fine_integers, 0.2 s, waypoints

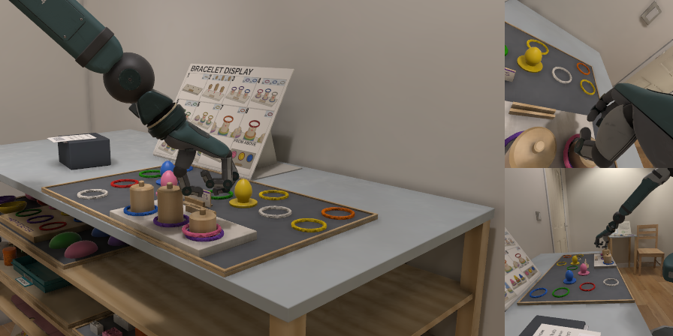R 541 105 877, 3 5 -100, 99 13 3, 6, tips 18 32 107, 18 62 108, 7 43 74. Base. Camera 551 -781 1135, 7 97 -23, 100 -7 0
54070,10518,87681,-20672,-23504,-803,560,1781,3196,10673,1811,6192,10792,662,4321,7358,0,0,0

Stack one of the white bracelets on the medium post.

57641,14484,86499,-20547,-23631,-796,555,1792,3177,10589,1808,6189,10787,661,4327,7376,12,-1,5
